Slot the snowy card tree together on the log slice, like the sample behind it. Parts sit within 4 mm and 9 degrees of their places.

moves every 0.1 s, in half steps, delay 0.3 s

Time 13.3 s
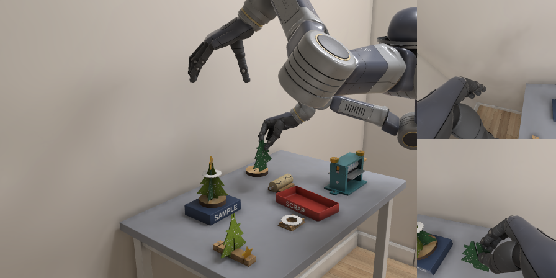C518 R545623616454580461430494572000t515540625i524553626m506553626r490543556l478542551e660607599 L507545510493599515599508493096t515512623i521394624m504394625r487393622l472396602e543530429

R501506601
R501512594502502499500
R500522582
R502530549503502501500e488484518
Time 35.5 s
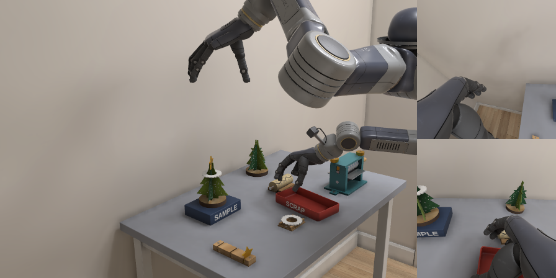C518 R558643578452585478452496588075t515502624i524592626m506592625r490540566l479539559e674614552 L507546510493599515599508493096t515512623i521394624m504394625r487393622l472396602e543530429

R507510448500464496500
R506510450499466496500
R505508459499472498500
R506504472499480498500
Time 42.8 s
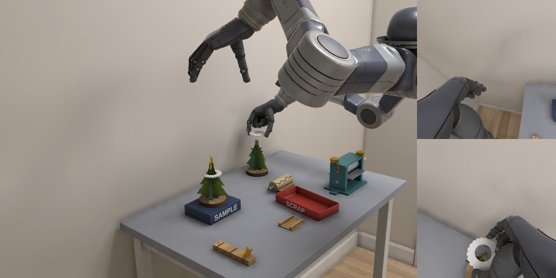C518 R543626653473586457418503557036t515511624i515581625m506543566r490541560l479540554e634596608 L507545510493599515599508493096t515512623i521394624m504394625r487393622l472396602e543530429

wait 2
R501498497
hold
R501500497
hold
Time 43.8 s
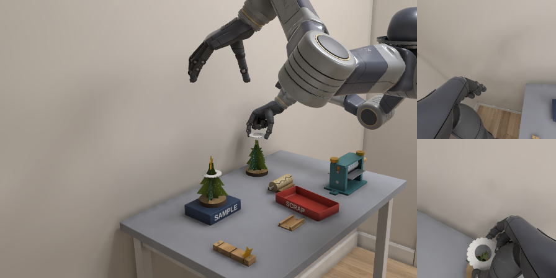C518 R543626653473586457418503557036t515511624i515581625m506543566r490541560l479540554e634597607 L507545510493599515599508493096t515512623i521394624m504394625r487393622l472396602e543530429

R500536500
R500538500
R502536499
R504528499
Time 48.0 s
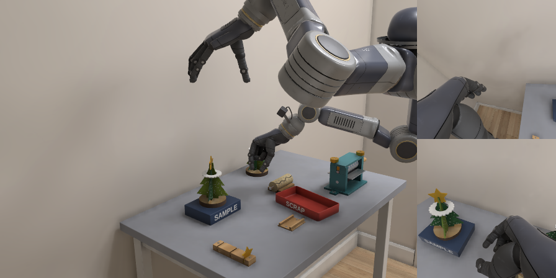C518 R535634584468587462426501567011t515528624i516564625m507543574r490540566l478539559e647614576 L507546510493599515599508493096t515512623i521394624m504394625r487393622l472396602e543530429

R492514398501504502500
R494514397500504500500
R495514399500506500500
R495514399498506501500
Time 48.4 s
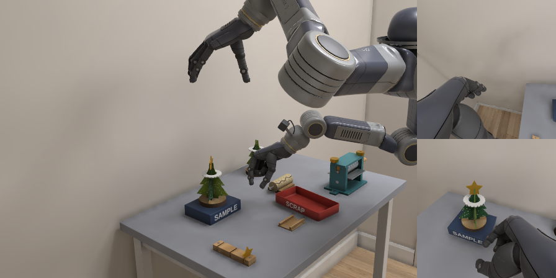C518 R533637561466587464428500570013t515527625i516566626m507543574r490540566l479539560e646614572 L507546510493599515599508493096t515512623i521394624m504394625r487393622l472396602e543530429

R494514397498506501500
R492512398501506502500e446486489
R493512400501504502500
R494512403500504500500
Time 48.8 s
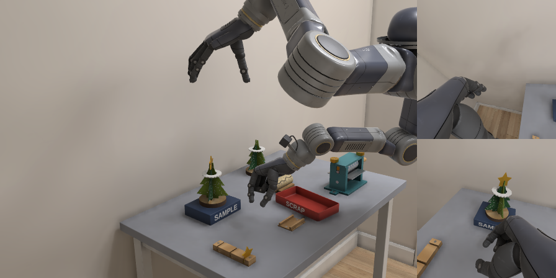C518 R531641538464587465431501573013t515527625i516566626m507543574r490540566l479539560e638613570 L507546510493599515599508493096t515512623i521394624m504394625r487393622l472396602e543530429

R495512412500504500500
R497508432500504500500
R500504457
R501500480
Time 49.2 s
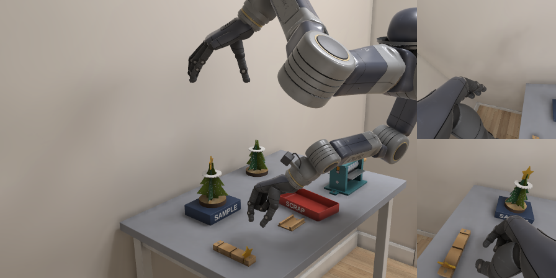C518 R528644517462587467434499575013t515527625i516566626m507543574r490540566l479539560e626609564 L507546510493599515599508493096t515512623i521394624m504394625r487393622l472396602e543530429

hold
R503498501
hold
hold
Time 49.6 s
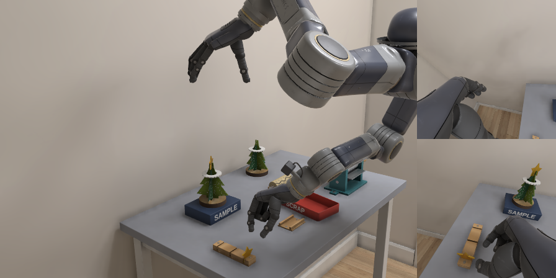C518 R528645511462587468435500576013t515527625i516566626m507543574r490540566l479539560e623607561 L507546510493599515599508493096t515512623i521394624m504394625r487393622l472396602e543530429

hold
R498510494t500506500i500494500
R492524490
R487534488t500506500i500494500
R483540485t500505500i501494500
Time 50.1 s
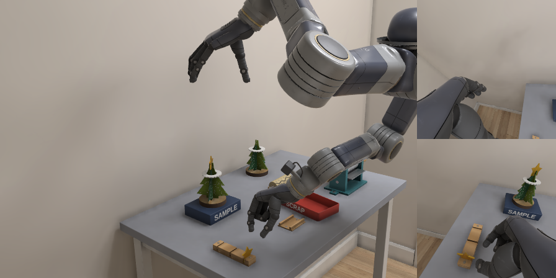C518 R528645511462587467434500575013t515528625i516566626m507543574r490540566l479539560e622607561 L507546510493599515599508493096t515512623i521394624m504394625r487393622l472396602e543530429

R485536484t500505500i501494500
R489528489t500505500i501494500
R496514495t500505500i501494500
Rt500505500i500495500
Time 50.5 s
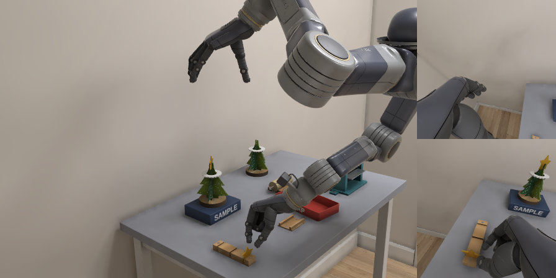C518 R524653508462587468434500575001t515535625i516558626m507543574r490540566l479539560e619604557 L507546510493599515599508493096t515512623i521394624m504394625r487393622l472396602e543530429

Rt500502499
Rt500505497i501493497m500500498r500500498l500500498
Rm500500497r500500497l501500497
Rt499509498i501493498m500500497
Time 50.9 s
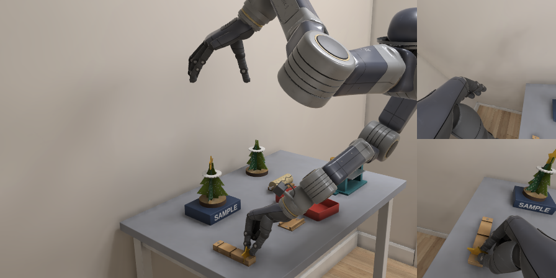C518 R523655507462587467434500575000t516539625i516553626m507543574r490540566l479539560e618603556 L507545510493599515599508493096t515512623i521394624m504394625r487393622l472396602e543530429

Rm500500497r500500497l501501497
Rm500500497r500500497
hold
Rm500500497r500501498l500501498
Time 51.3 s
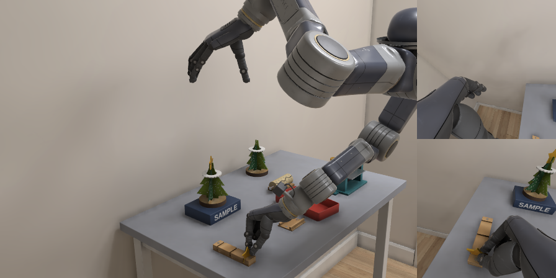C518 R523656507462587467434500575000t516538625i517551626m507543571r490540563l479539557e618603556 L507546510493599515599508493096t515512623i521394624m504394625r487393622l472396602e543530429

hold
hold
R503484501
R503466503
R504446516t501507498i501494498m500501500
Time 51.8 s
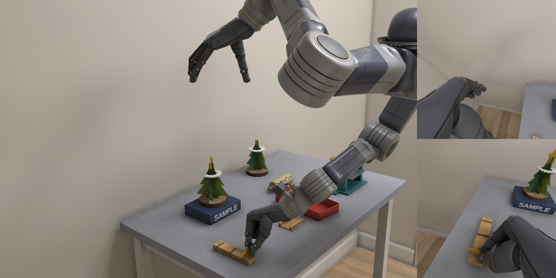C518 R523655507462587467434500575000t516539625i516552626m507543567r490541560l479541554e618603556 L507546510493599515599508493096t515512623i521394624m504394625r487393622l472396602e543530429

R507440534l500499501
R512450564m500500501
R515466588i501495499e539522549
R516476601e547522548
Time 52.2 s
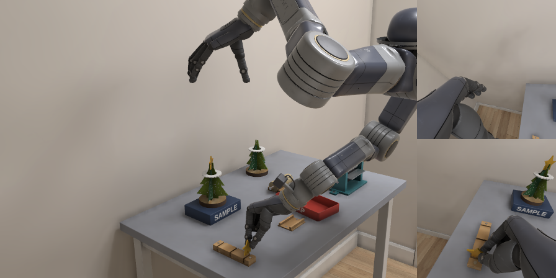C518 R523646510462587468434500575000t515538625i517552626m507544567r490541560l479541554e619605559 L507546510493599515599508493096t515512623i521394624m504394625r487393622l472396602e543530429

R516480601e550522539
R516480601501502502500e550520530
R518480600
R517478599r500500501
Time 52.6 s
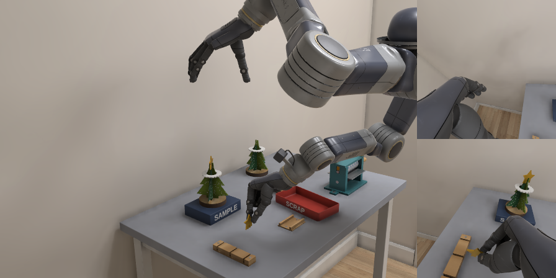C518 R526640528462587467434500575000t515539625i517553626m507544567r490541560l478540554e630610569 L507545510493599515599508493096t515512623i521394624m504394625r487393622l472396602e543530429

R516478601
R516480601
R516480601
R516480601
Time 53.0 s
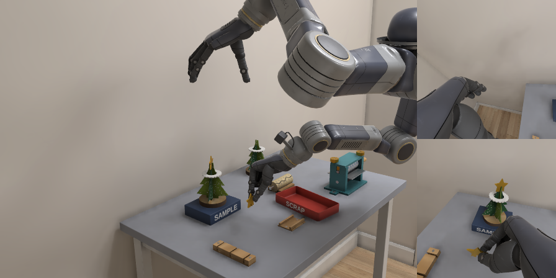C518 R529636550462587468435499576000t515539625i517553626m507544567r490541560l478540555e640613573 L507545510493599515599508493096t515512623i521394624m504394625r487393622l472396602e543530429

R516480601
R516478601
R516478601
R516480601
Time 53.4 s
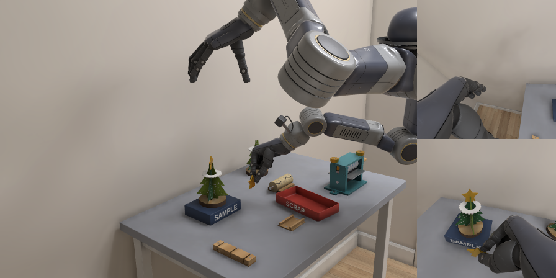C518 R533631575462587468435499576000t515539625i517553626m507544567r490541561l478540555e645614574 L507546510493599515599508493096t515512623i521394624m504394625r487393622l472396602e543530429

R518480600
R518480600
R517478603
R517478603503502501500
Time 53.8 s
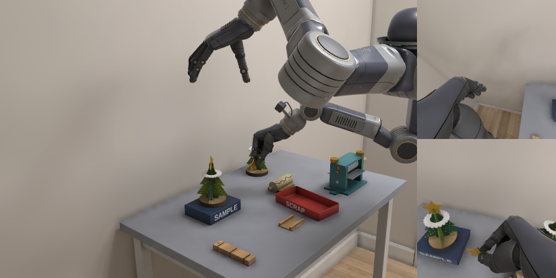C518 R536627595461586468435499576000t515539625i517553626m507544567r490541561l478540555e645613578 L507546510493599515599508493096t515512623i521394624m504394625r487393622l472396602e543530429

R518480600e487484544
R517478599
R516478601
R516480601
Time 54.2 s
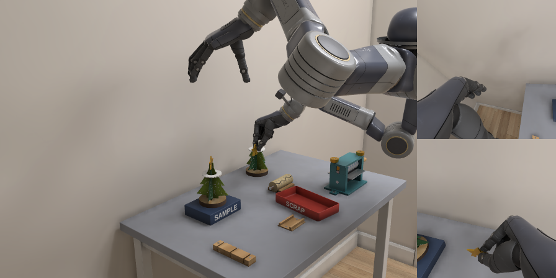C518 R540622620461587469435499576000t515539625i517553626m507544567r490541561l478540555e642611586 L507546510493599515599508493096t515512623i521394624m504394625r487393622l472396602e543530429

R518480600500500500500
R516488595
R513498583
R509514550
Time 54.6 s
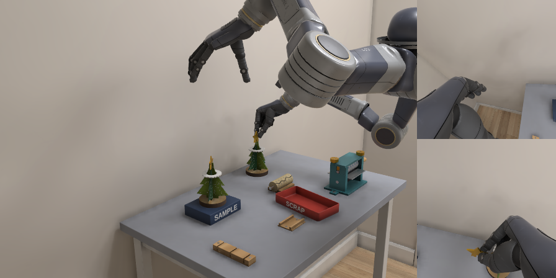C518 R543618640461587469435499576000t515539625i517553626m507544567r490541561l478540555e639606596 L507546510493599515599508493096t515512623i521394624m504394625r487393622l472396602e543530429

R505526519
R503522503
R504510499
hold
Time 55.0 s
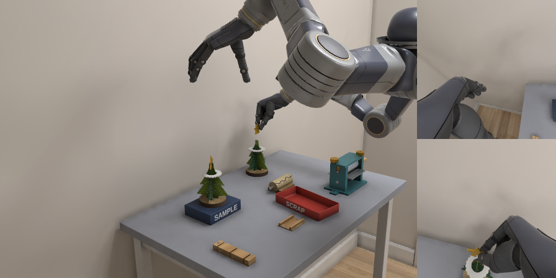C518 R545620654461587468435499576000t515539625i517553626m507544567r490541561l478540555e637602601 L507545510493599515599508493096t515512623i521394624m504394625r487393622l472396602e543530429

hold
hold
R497506499497502499500
R496514500496504495500
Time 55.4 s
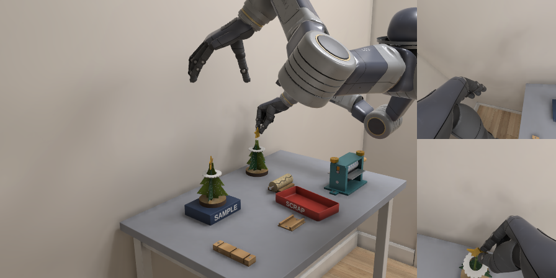C518 R545622655461587469435499576000t515539625i517553626m507544567r490541561l478540555e638603601 L507545510493599515599508493096t515512623i521394624m504394625r487393622l472396602e543530429

R497516499
R502516499
R502514499
R502510499
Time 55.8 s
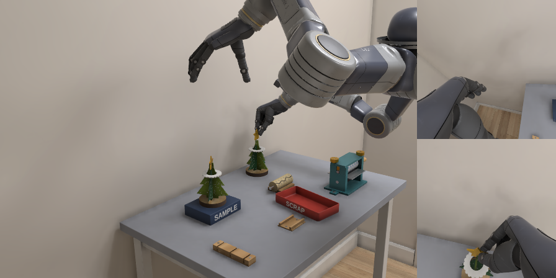C518 R544625655463587468437501577000t515539625i517553626m507544567r490541561l478540555e637602601 L507545510493599515599508493096t515512623i521394624m504394625r487393622l472396602e543530429

R502506499
hold
hold
hold
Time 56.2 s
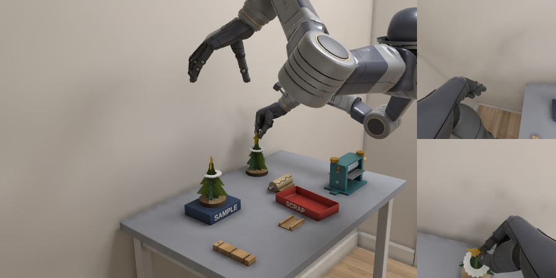C518 R544627655463587468437501577000t515539625i517553626m507544567r490541561l478540555e637603601 L507545510493599515599508493096t515512623i521394624m504394625r487393622l472396602e543530429

R504504499
R504508499
R504506499
hold
hold
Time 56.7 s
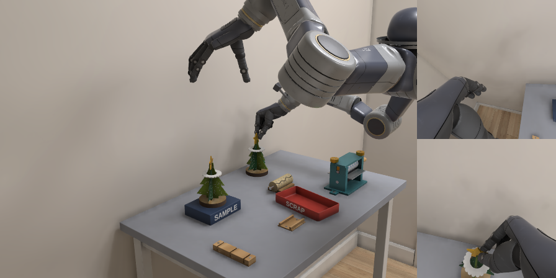C518 R544628654463587468437501577000t515539625i517553626m507544567r490541561l478540555e637603600 L507545510493599515599508493096t515512623i521394624m504394625r487393622l472396602e543530429

Rt501505499i500496499
Rt500502500i500499500
Rt500499500i500501500
Rt500498500i500502500
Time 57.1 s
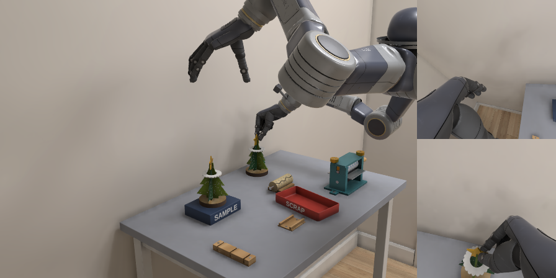C518 R544629654463587468437501577000t515539625i517553626m507544567r490541561l478540555e637603600 L507545510493599515599508493096t515512623i521394624m504394625r487393622l472396602e543530429

R502500499t500497500i500503500
Rt500496499i499507500
Rt500493499i498513500m500500503r500500502l500500502
Rt500495499i499510499m500500505l500499503
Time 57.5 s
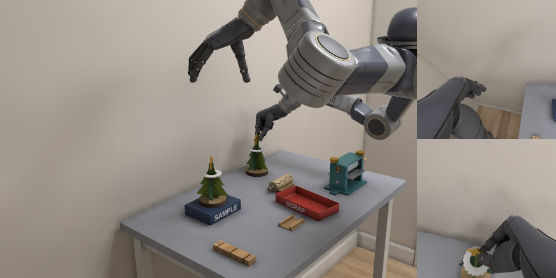C518 R544629654463587468437501577000t515537625i517553626m507544567r490541561l478540555e637603600 L507545510493599515599508493096t515512623i521394624m504394625r487393622l472396602e543530429

Rt500498499i499504499m500500502r500500503l501499504
Rt500501500m500500502
Rm500500502r500500502
Ri500499500r500500502l500500501
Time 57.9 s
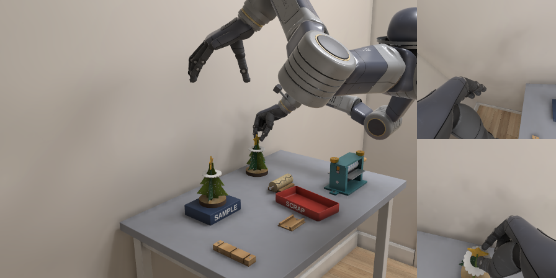C518 R544629654463587468437501577008t515531624i515563626m507544571r490541562l478539557e637603600 L507545510493599515599508493096t515512623i521394624m504394625r487393622l472396602e543530429

Rm499500502
Rr500499501
hold
Rm500500501
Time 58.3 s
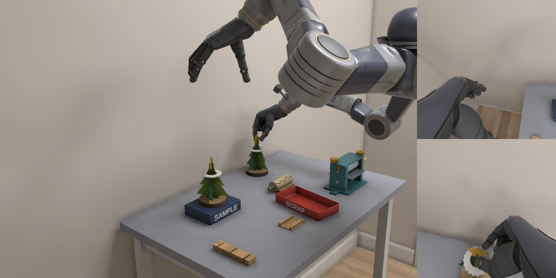C518 R544629654463587468437501577006t515532625i515562625m507543573r490541565l479539559e637603600 L507545510493599515599508493096t515512623i521394624m504394625r487393622l472396602e543530429

Rt500497500i499503500
R508486503t500489500i499511500
R514472509t500487500i499512500
R526452511i500510500
R537434507
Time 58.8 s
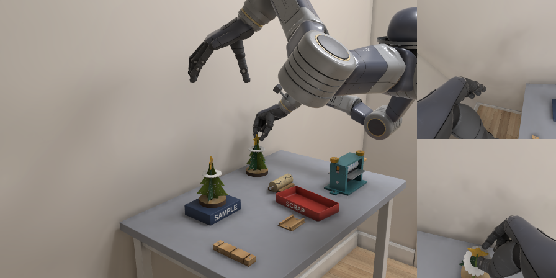C518 R544629654463587468437501577008t515531625i515563625m506543574r490540566l479539559e637603600 L507545510493599515599508493096t515512623i521394624m504394625r487393622l472396602e543530429

R544426491
R549430472
R543448466
R530466473
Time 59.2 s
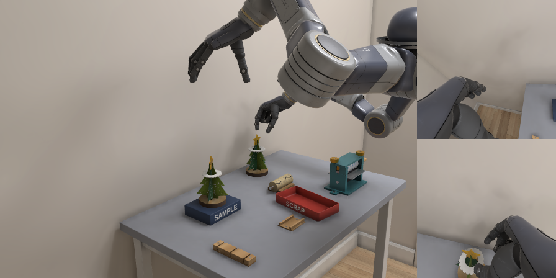C518 R550617656462587468437501578025t515519625i515574625m506543575r490540566l479539559e639603602 L507546510493599515599508493096t515512623i521394624m504394625r487393622l472396602e543530429

R516482485e510500503
hold
hold
R502500499
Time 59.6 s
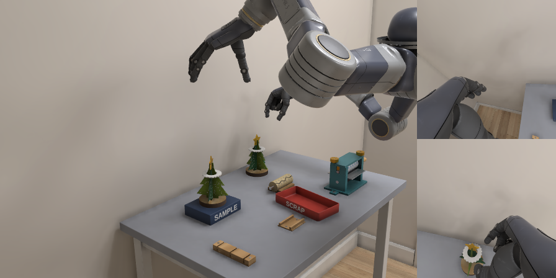C518 R558607650462587468437501578025t515519625i515574625m506543575r490540566l479539559e642604600 L507545510493599515599508493096t515512623i521394624m504394625r487393622l472396602e543530429

hold
hold
hold
hold
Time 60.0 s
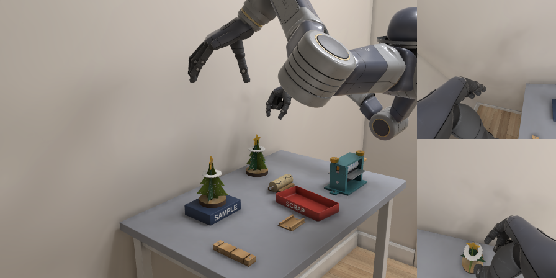C518 R558607650463587468437501577025t515519625i515574625m506543575r490540566l479539559e642604601 L507546510493599515599508493096t515512623i521394624m504394625r487393622l472396602e543530429

hold
hold
hold
hold
